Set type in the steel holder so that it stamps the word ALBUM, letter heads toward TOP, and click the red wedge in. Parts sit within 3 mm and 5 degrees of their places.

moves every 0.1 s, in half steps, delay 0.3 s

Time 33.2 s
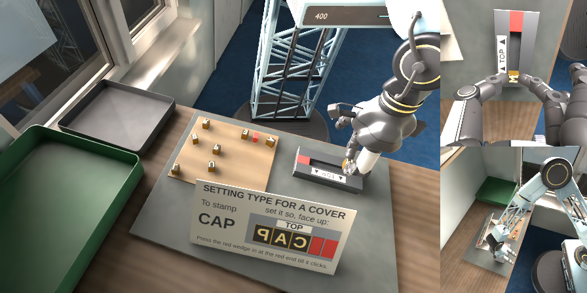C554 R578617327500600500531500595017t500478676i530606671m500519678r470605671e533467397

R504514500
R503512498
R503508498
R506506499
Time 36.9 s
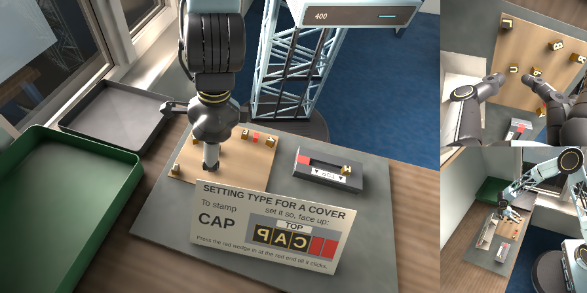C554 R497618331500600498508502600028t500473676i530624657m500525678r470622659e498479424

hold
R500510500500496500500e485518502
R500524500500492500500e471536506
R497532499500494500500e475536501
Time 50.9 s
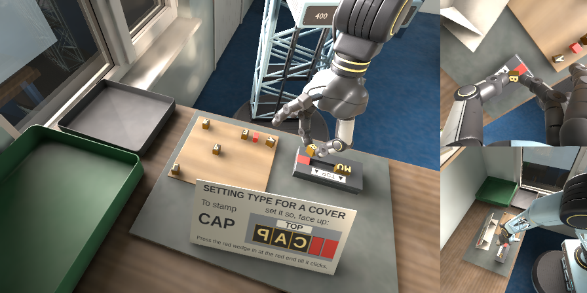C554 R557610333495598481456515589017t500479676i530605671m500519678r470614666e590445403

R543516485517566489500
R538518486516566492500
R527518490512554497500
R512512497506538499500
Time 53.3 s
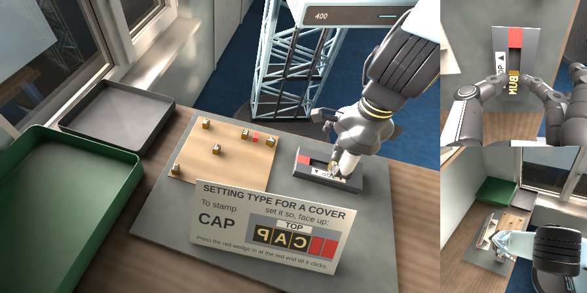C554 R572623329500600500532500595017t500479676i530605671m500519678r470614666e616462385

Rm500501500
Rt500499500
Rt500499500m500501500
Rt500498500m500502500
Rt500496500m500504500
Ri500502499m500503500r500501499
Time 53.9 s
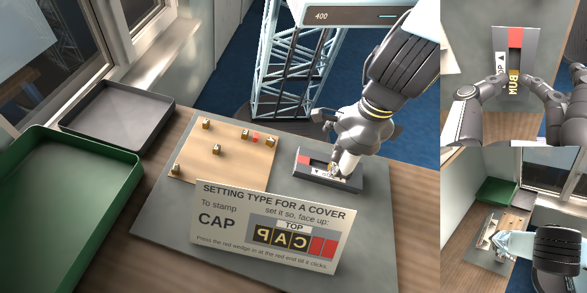C554 R572623329500600500532500595020t500478676i530605671m500521678r470614666e616462385

Ri500511493r500506495
Ri500513492m500501500
R500488500t500499500i500513491r500506496
R500466500i500510492r500505496
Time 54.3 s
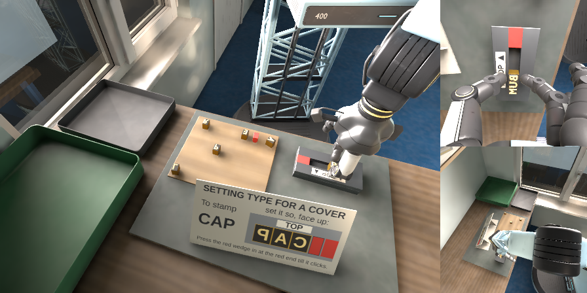C554 R572623329500600500532500595026t500474676i530606670m500524678r470613667e616462385

R485452502493498500500m500501500r500505496
R457454503480496503500i500504496r500507494
R432466504474496507500i500502498
R422478504470496509500e441464534
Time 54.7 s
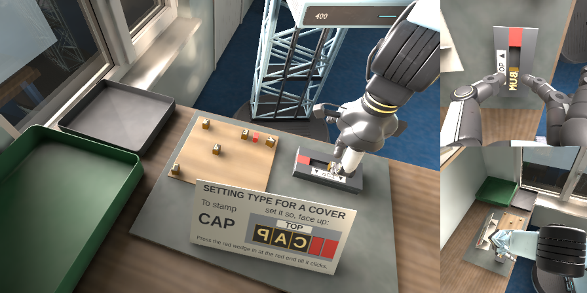C554 R572619329500600499531501595028t500473676i530621660m500524678r470618662e616460387

R419486503471496511500i500501499e442474524
R419490503479496511500e447484514
R419492503483498511500e454490505
R425494500485498509500e456496501
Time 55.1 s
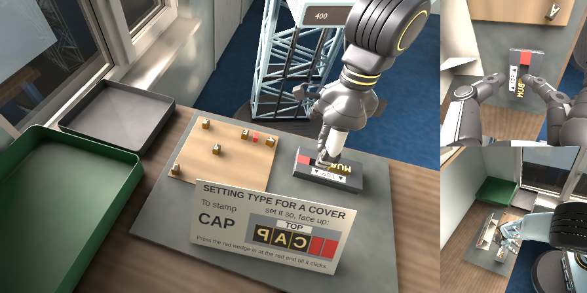C554 R558612330496598480528520594029t500473676i530624657m500525678r470624658e606452395

R411496501489498512500e450502496
R385498501494496513500
R367500498498496513500
R364504497502496511500
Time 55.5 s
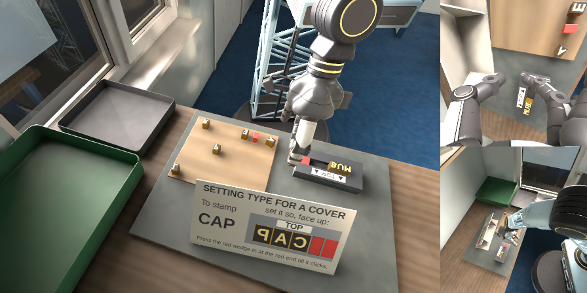C554 R541611329489594468524533591029t500473676i530624657m500525678r470624657e596449397

R369506497507496507500
R368508495514496503500
R373512492520496497500
R383514493524496490500e456578426
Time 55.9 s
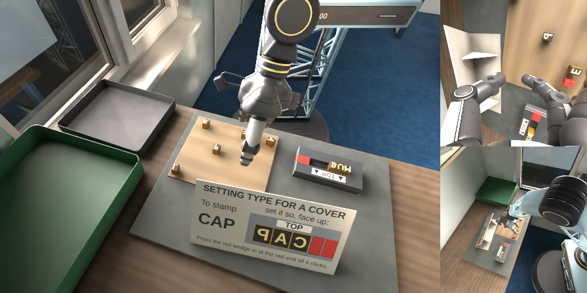C554 R514611329483593468518535592029t500473676i530624657m500525678r470624657e584453392

R394516495528496485500e443580434
R406518497529496482500
R427522496525496484500
R451524497519496488500
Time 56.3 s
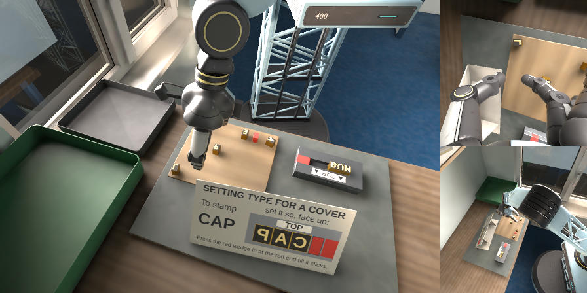C554 R488614328488598482516519597029t500473676i530624657m500525678r470624657e576467378

R472518501511496491500
R488510500
hold
hold
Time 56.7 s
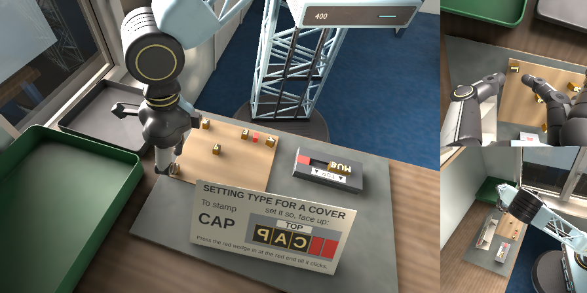C554 R474618328499600499514501599029t500473676i530624657m500525678r470624657e564483367

hold
R501514502
R504526502
R504532502
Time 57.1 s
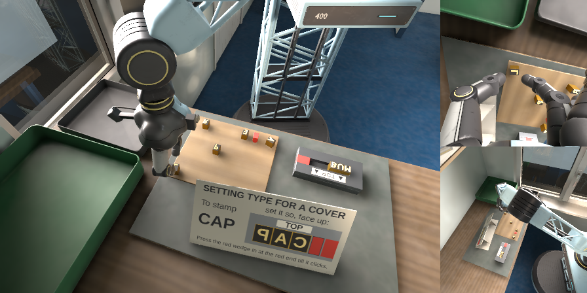C554 R473619328501600500514500599029t500473676i530624657m500525678r470624657e562486366

R501528502
R501522502
R500512500
R500504500
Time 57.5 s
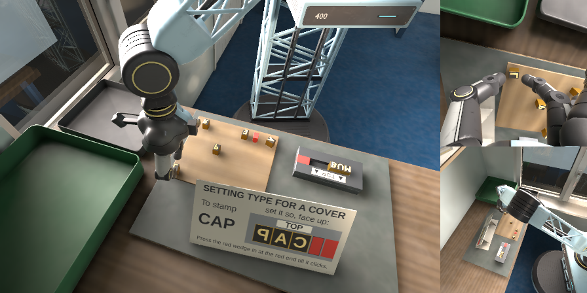C554 R474624329501600500514500599029t500473676i530624657m500525678r470624657e561488365

hold
hold
Rt500504500m500497500
Rt500505500m500496500
Rt500505500m500496500
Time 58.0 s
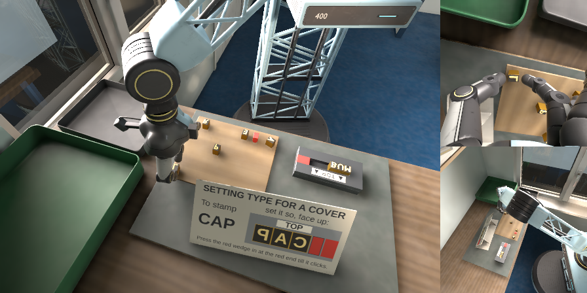C554 R474627329500600500514500599029t500473676i530624657m500525678r470624657e560489364

Rt500505500m500496500
Rt500501500m500499500
Rt500503499i500497503m500495499r500498502
R500488500i500495505m500495498r500495505
R500466500t500504498i500493506m500494498r500493506
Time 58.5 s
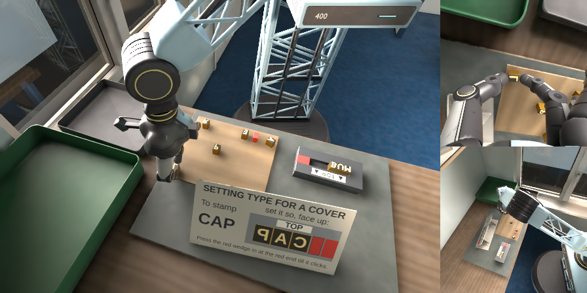C554 R474627329500600500514500599020t500478676i530624657m500521678r470624657e560489364

R510442501496500505500t500504499i500492506r500493506
R525428503489502509500i500492506r500493505
R548432505481504514500i500492506r500495503
R567452505474504519500i500492505
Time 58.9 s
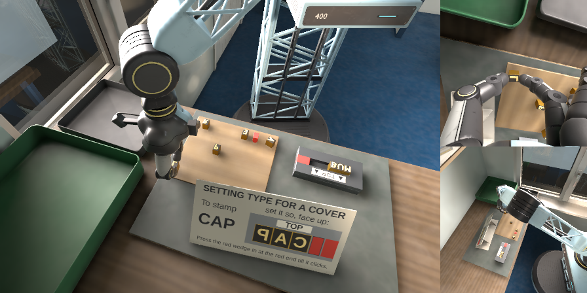C554 R474622329500600499514501599018t500479675i530619662m500520678r470619662e561487365

R587472507470504521500i500493504r500495503
R600482509471506518500r500493505
R612486510474506511500i500497502
R627490508480506503500
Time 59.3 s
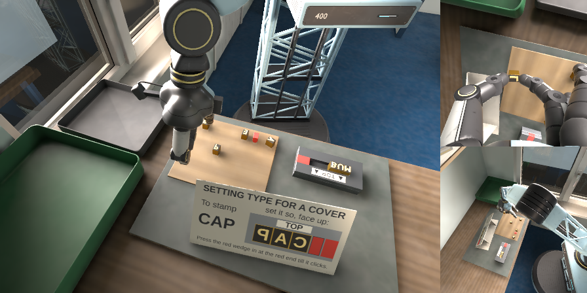C554 R485610329489598484515518597017t500479676i530609669m500520678r470613666e572470375

R636496507488504496500
R640500505495504492500
R627504503500504488500
R609506501506502487500
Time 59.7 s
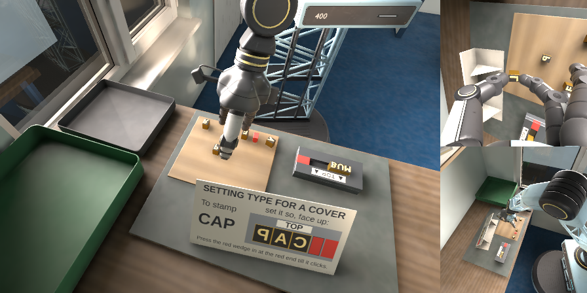C554 R509608330481593468517535592017t500479676i530605671m500520678r470606671e578453393

R592508500510502486500
R585508501511502488500
R578510501514502489500
R571510501517502489500
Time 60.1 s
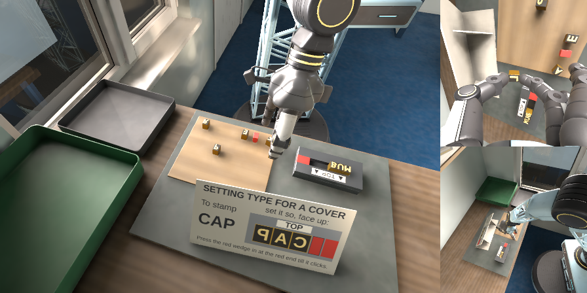C554 R535608331487594469522533592017t500479676i530605671m500520678r470606671e588448399

R569512497520504490500
R573514497524504490500
R574520499529504489500
R560524498526504493500
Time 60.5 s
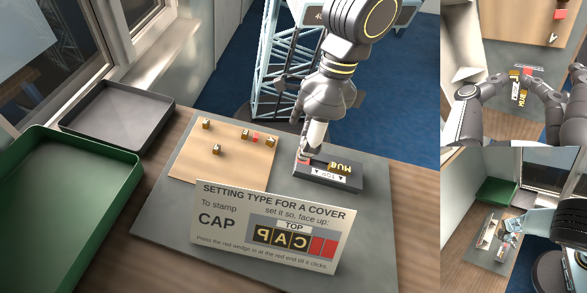C554 R551610331494598479526522594017t500479676i530605671m500520678r470606671e604451396

R538524497518504496500
R518514498511502498500
hold
hold
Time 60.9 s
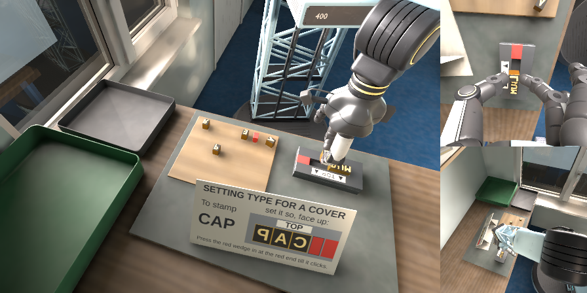C554 R565615332499600497531503595017t500479676i530605671m500520678r470606671e620459390

hold
R502510499
R503520498
R502522496
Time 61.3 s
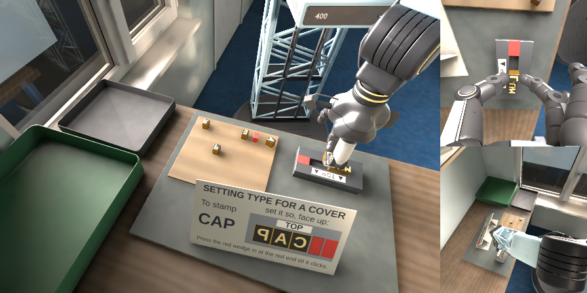C554 R566616331500600500531500595017t500479676i530605671m500520678r470606671e623462387

R501518497
R502516499
R504516500
R504512500
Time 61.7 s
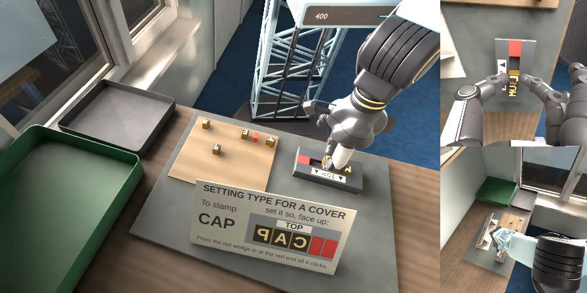C554 R567620331500600500531500595017t500479676i530605671m500520678r470606671e622464385

R504506500
R502504499
R502504499
hold
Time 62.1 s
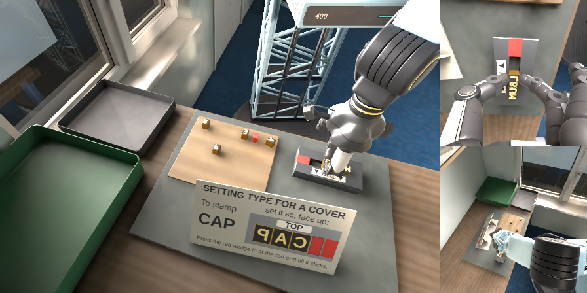C554 R568623331500600500531500595017t500479676i530605671m500520678r470606671e622466383

hold
R500502500t500503499m500496499
Rt500501500m500499500
Rt500499500m500501500
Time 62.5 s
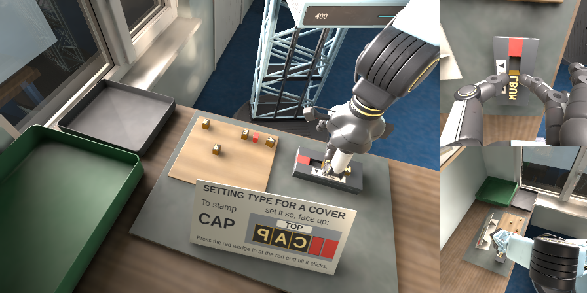C554 R568623331500600500531500595017t500479676i530605671m500520678r470606671e622466383

hold
Rt500498500
Rt500498500m500501499
Rt500495500m500503499
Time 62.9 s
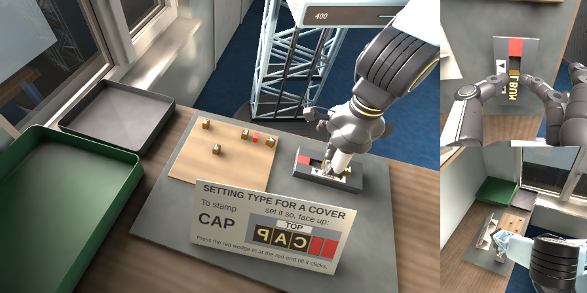C554 R568623331500600500531500595019t500479676i530605671m500521678r470606671e622466383

Rt500494501m500504500
Rm500502500
Rt500495501
R500496500
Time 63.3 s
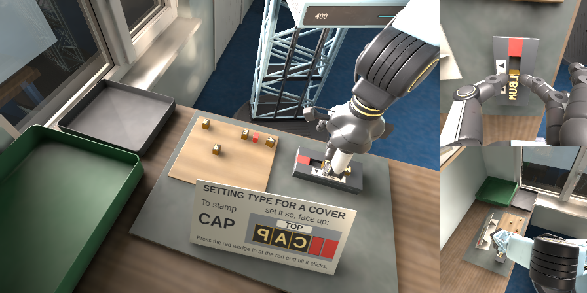C554 R568623331500600500531500595022t500477675i530605671m500523677r470606671e622466383

R500478500t500496500
R498460501497498499500t500498500i500506497r500505497
R491452508488486503500t500501500i500512492m500500501r500512492
R482458516478472507500t500501500i500515490r500513490
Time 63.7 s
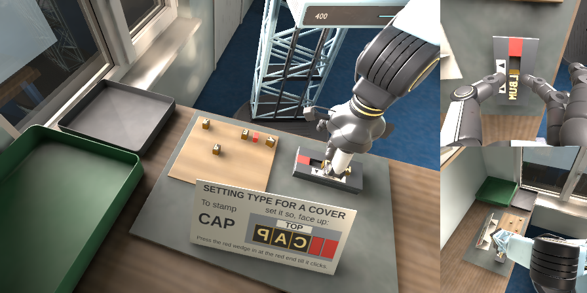C554 R568623331500600500531500595028t500473676i530605671m500524677r470606671e622466383

R478472521475468509500i500511491r500510492
R477482519475470509500i500509493r500505496
R477488516478474509500i500505495r500508493e429456544
R476492518485476510500m500501500r500509492e443468533
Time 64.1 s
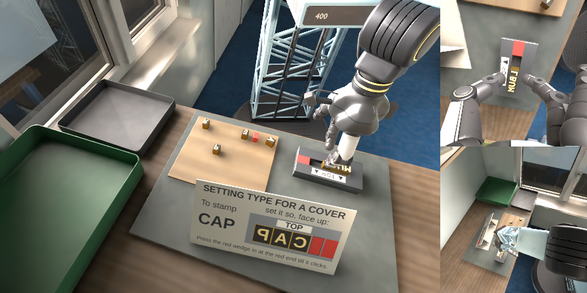C554 R566614332498599489518511598029t500473676i530617663m500525678r470617664e618457392

R478496518490478511500i500501499r500505496
R479496515493480511500i500505496r500505496e456482520
R477496516494480509500i500505496e459486518
R479496515494480509500r500502498e451486519
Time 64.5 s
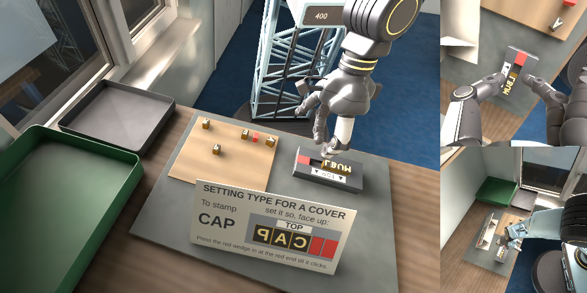C554 R561612336495597475497525597029t500473676i530620661m500525678r470621660e604447401

R469500522497474511500e445488518
R445504537506452517500r500502498
R433510544517438520500
R441514534522446512500
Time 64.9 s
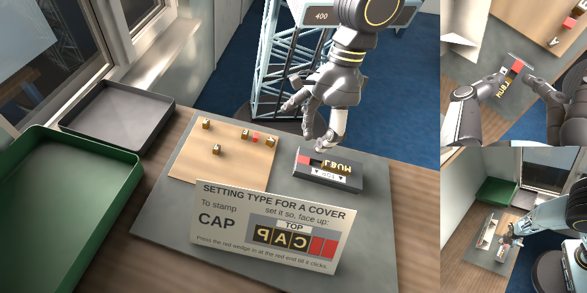C554 R556611339492595469481529594029t500473676i530624658m500525678r470623659e594444406

R460514523524460504500
R467514518526468500500
R467518516529468498500
R472522515529468494500e506540445
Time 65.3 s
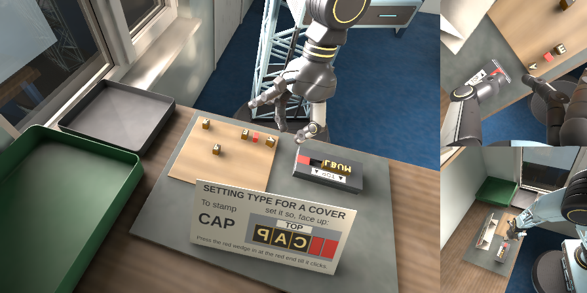C554 R544613346492597477444515582030t500473676i530623658m500525678r470623659e588444405

R479524511523470495500e490534454
R485522507514478496500
R495512503508488497500
hold
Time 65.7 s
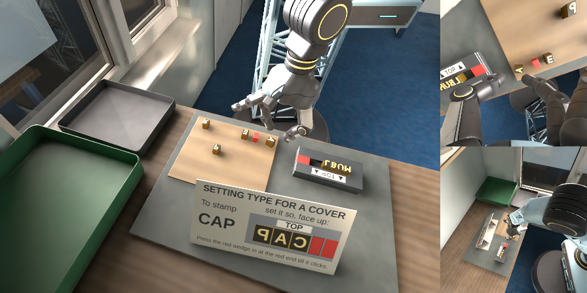C554 R538617350498600495427502568030t500473676i530623658m500525678r470623659e592451394

hold
hold
R499516498500504500500
R499528498500508500500
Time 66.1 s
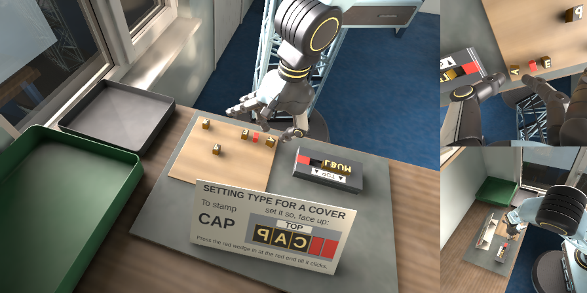C554 R537619351500600500421500562030t500473676i530623658m500525678r470623659e590455389

R497532499
R500528500
R498520501
R498512501
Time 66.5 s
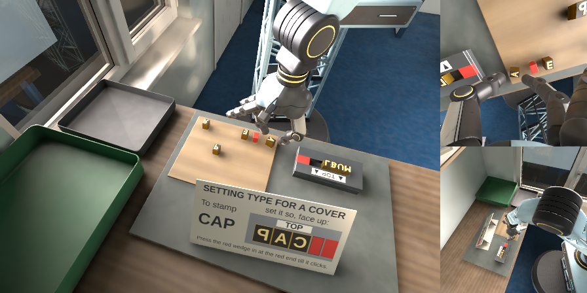C554 R536623351500600500424500564030t500473676i530623658m500525678r470623659e590457387

R498504501
hold
hold
hold
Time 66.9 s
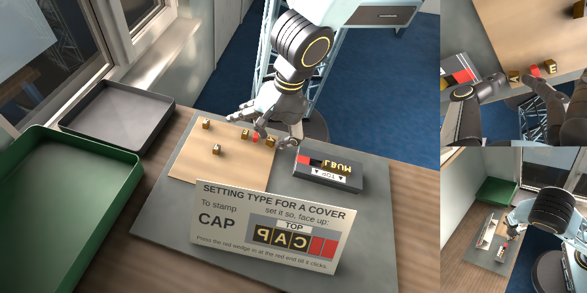C554 R536627351500600500424500565030t500473676i530623658m500525678r470623659e587459384

Rt500503500m500496500r500502498
Rt500505500m500495500
Rm500495500
Rt500505500m500495500
Rt500502500i500501499m500497499
Rt500504499i500498502m500493498r500499500
